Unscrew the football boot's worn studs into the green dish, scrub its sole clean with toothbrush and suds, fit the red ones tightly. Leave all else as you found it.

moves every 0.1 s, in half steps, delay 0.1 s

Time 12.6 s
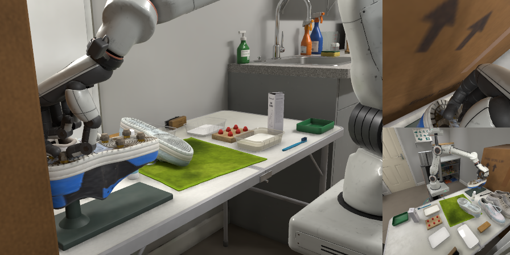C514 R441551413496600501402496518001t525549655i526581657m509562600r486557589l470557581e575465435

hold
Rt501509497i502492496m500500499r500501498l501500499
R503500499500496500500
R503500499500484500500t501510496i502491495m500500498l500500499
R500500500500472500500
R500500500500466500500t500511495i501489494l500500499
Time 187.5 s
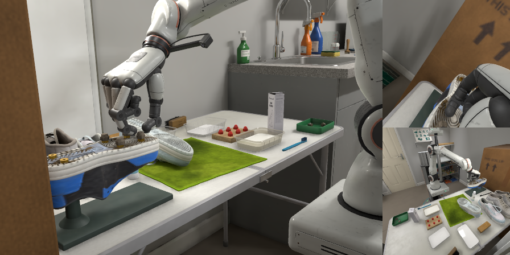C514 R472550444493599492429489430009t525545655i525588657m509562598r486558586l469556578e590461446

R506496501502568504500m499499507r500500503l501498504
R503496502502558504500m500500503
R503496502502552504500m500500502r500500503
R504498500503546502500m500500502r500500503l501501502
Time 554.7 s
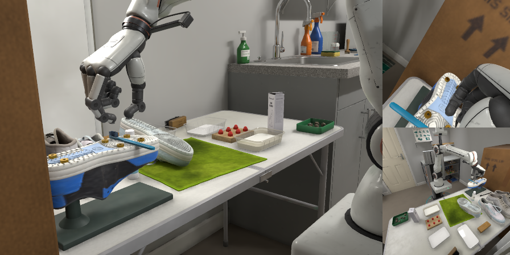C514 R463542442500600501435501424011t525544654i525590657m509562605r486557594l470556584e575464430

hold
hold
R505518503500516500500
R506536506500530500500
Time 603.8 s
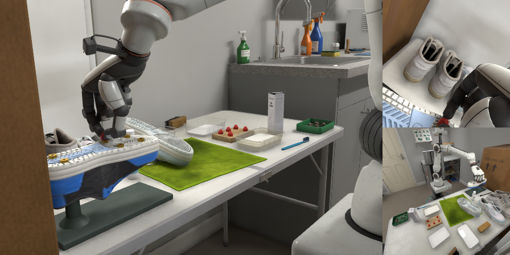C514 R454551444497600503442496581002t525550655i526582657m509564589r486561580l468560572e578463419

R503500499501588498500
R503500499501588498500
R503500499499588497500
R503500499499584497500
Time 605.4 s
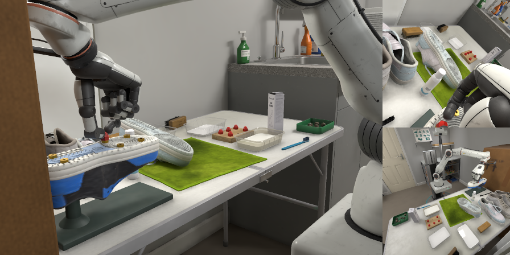C514 R455550443502600504531495595005t524547656i526583657m509564589r486561580l468560572e549476415

R503496499499414502500t500497500i499505500m500499506r500498506l500500503
R503496499499412502500t500499499i499504499m500499508r500498505l501497507
R502496501499408502500m500500508r500496506l502495506
R502496501499406502500m500500508r500499507l501498506
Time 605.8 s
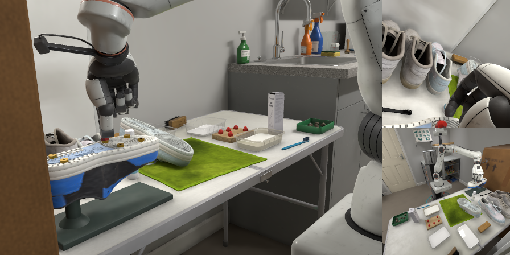C514 R454550444500600504467496594010t524544655i525588657m509563596r486559585l469557577e569466417

R502496501499412502500m499499507r500499506l500501504
R502496501498424503500r500501505l500501504
R502496501496434502500i500499500m500500503r500500503
R501496503498444503500r500500502
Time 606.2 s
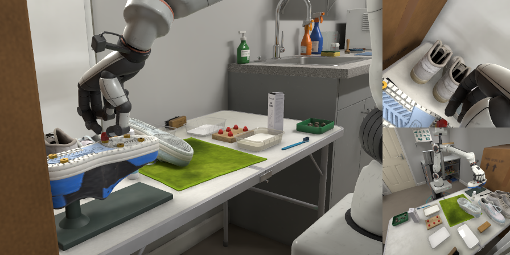C514 R454550444499600503418497557009t524545654i525589656m509562604r486557592l469557583e584461420

R501496503498450503500l501499501
R501496503498456503500
R501496503499460502500
R501496503499460502500
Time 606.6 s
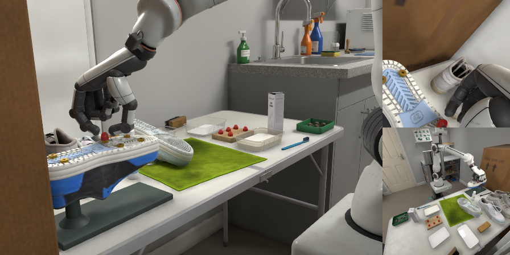C514 R454550444497600502402497521009t524545654i525588656m509562605r486557594l470556584e587461422

R499496502497460501500
R499496502497460501500
R500498500497458501500
R500498500497452501500
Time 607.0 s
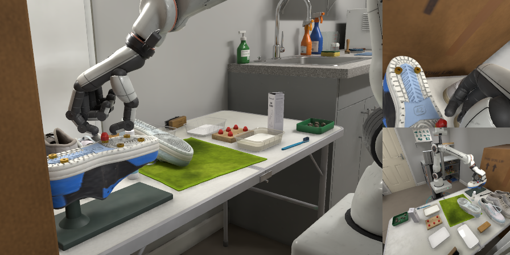C514 R453550444497600502400497495009t524545654i525588656m509562605r486557594l470556584e585461423

R500496500497446501500
R500496500497442501500
R498496499497436501500
R498498499497428501500
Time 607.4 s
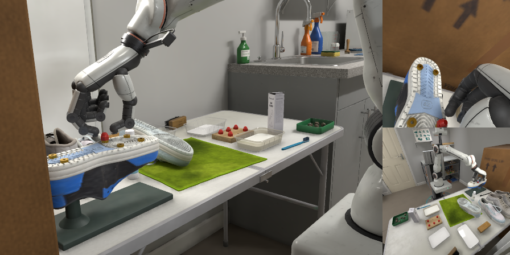C514 R453550444497600501411498455009t524545654i525588656m509562605r486557594l470556584e578463427

R498498499496420500500
R498498499497414498500
R500500500497412498500
R501502498497412498500
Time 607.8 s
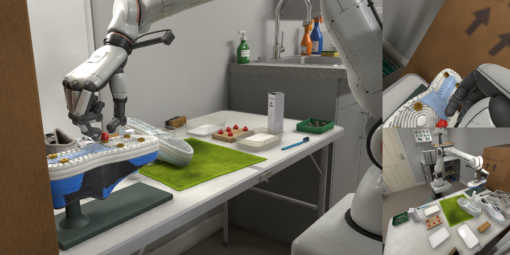C514 R453550443498600499460498409009t524545654i525588656m509562605r486557594l470556584e557473437

R500506496497416498500
R500506496498426496500
R501504498498446496500
R499500497499472497500
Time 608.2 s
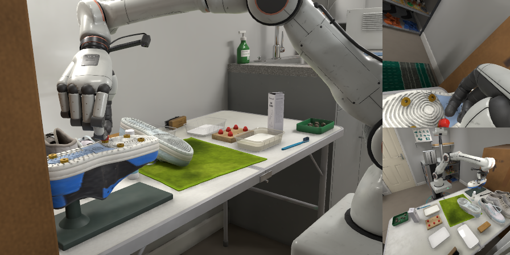C514 R453551443499600498509498400009t524545654i525588656m509562605r486557594l470556584e544483440

R501500498
hold
R503498499498500499500
hold
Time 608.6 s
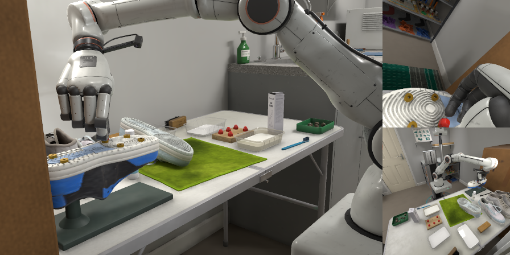C514 R453552443500600498516498401009t524545654i525588656m509562605r486557594l470556584e539487441

hold
Rt500504500i500496500
Rt500505500i500495500
Ri500495500
Rt500499500i500495500
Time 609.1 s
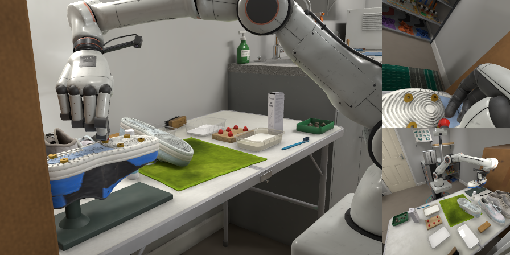C514 R453552442501600497516497401004t524548654i525585657m509562605r486557594l470556584e539487441

Rt500498500i500495500
Rt500500499i500499499
Rt501503499i501497498m500500498r500500498l500500498
Rm500500496r500500496l500500497
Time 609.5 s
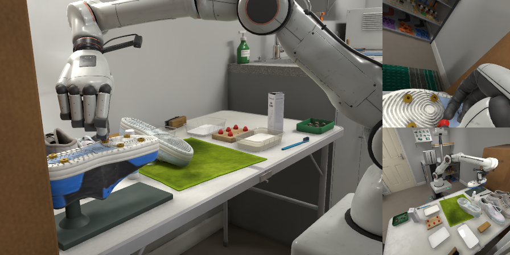C514 R453552442501600497516497401003t524547654i526582657m509562605r486557594l470556584e539487441

Rt501504499i501496498m500500495r500500496l500500496
Rm500500496r500501496l500501497
R502498501500510500500m500500497
R503498502500532500500t500505498i500495498m500500497r500501497l501501498
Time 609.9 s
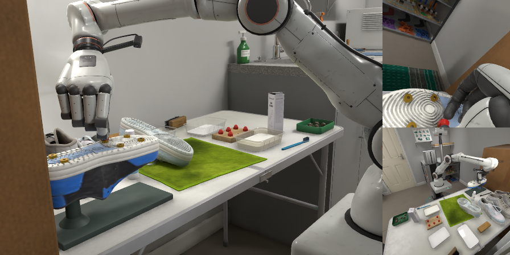C514 R453552442501600497515497401003t524548654i526582656m509562599r486558588l469556580e539487441

R503498502502554501500m500500497r500501497l501501498
R502498504501572503500t501506498i501494498m500500497r500501497l500501497
R502498504501582503500
R504498505501586503500t502508497i501493497m500501497r499501497l500500498
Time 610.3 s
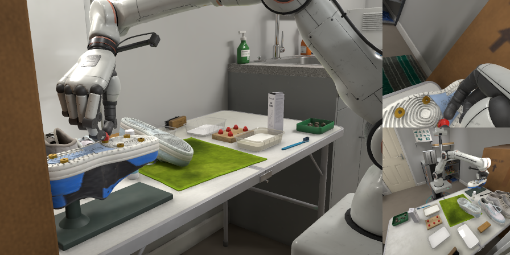C514 R453552443500600498464498407003t524548655i526581656m509562595r486559585l469558576e554475438

R504500505501588503500
R505500503501584506500t502509496m500501497r500501497l500501498
R505500503502578504500i502492496m500500497r500501497l500501498
R505500503502572504500
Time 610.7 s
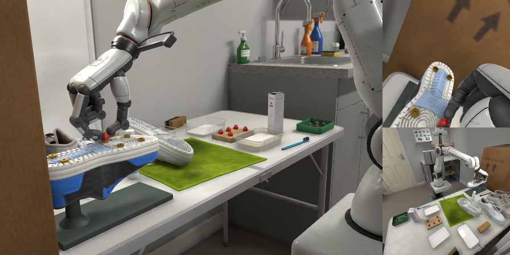C514 R453552443499600498420498440003t524548655i526582656m509563592r486560582l469559574e568467432

R505500503502564504500
R506500501503558502500m500501498r500501499l501501499
R506500501503552502500
R506500501502546501500
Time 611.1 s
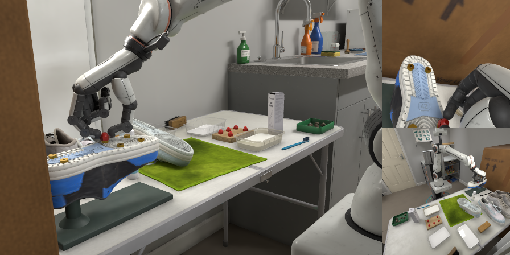C514 R453551444497600499402497483003t524548654i526582656m509564589r486560580l469560573e581462425

R506500501502542501500
R504500500502538501500
R504500500502536501500
R504500500503536499500
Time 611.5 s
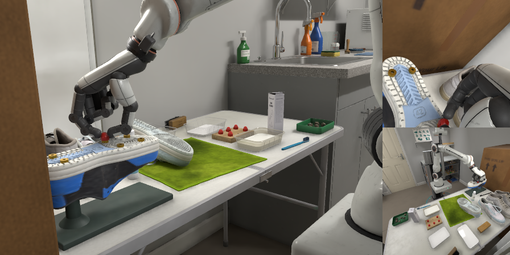C514 R453551444496600500402496517003t524548654i526582656m509564589r486561580l469560573e587461422

R504500500503538499500
R504500500503540499500
R504500500501544498500
R504500500500550500500
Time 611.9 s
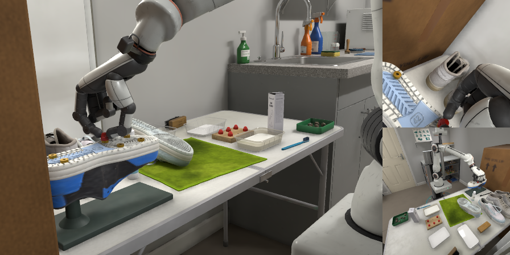C514 R454551444497600502409496542003t524549654i526582656m509564589r486561580l469560573e587461421

R504500500502558501500
R506500499503572499500
R506500499501586498500
R506500499501590498500
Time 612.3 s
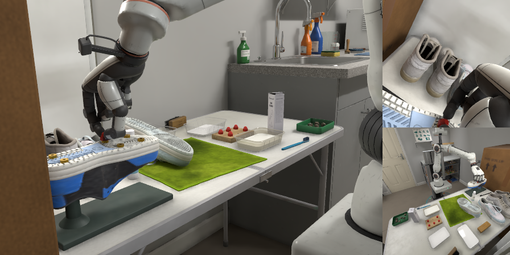C514 R454551444497600503448496585003t524548655i526582656m509564589r486561580l469560573e578463419

R504500498502592497500
R502500497502588497500
R499500497499586497500t503510495i500494497r499501499
R499500497499586497500
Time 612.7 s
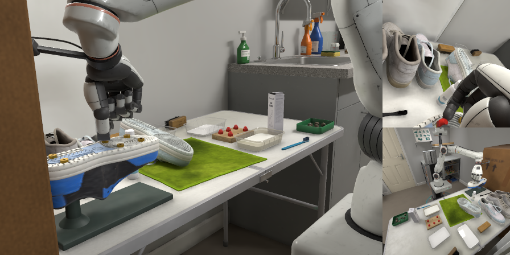C514 R455551443499600504504496600002t523549654i527580656m509564589r486561580l469560573e563468416

R499500497499582497500
R500500500499572497500
R500500500498562499500
R500500500498536499500
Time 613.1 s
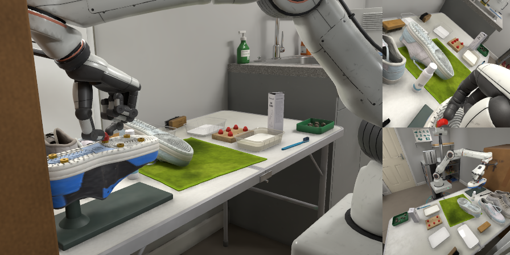C514 R455551442501600504559496581002t523549655i526580656m509564589r485561580l469560572e544480416

hold
hold
hold
R501498503t502505498i501497499
R501496503498494499500t499500500i500499500l500500501
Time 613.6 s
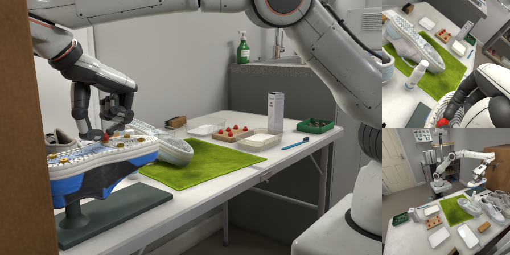C514 R455551442502600504567496574002t523549654i526580656m509564589r485561580l469560572e538484416

R502492504498472499500t500499500i500501500l500500501
R502488504498446499500t500498500i499502500l501500500
R503488502499430502500t501498500i500503500l501500500
R503492502499420502500t500498500i499504500m500500501r500500501
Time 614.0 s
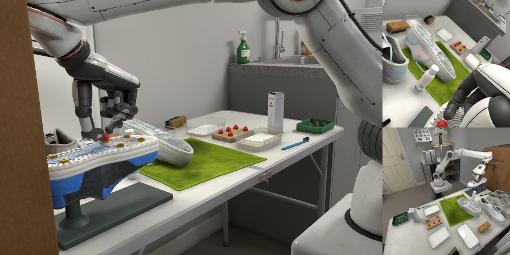C514 R455550443502600504538495592005t523547655i526582656m509564589r485561580l469560573e548476415

R503496499499414502500t501498500i500505500m500499507r500500504l500499502
R503496499499412502500t501499500m500499508r500497508l501496505
R502496501499412502500i500502500m499500508r501495507l502495506
R502496501499412502500i499501500m499500508r500498507l501498507
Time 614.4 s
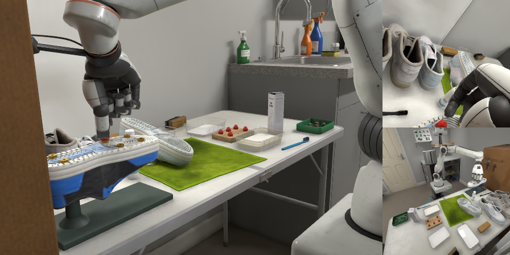C514 R454550444500600504475496597009t524545655i525587656m509563597r486558587l469556578e569466417

R502496501499412502500m500499507r500499506
R502496501499416502500m500499505r500500503l500501504
R502496501498422503500r500500503
R502496501498432503500m500500502l501500502
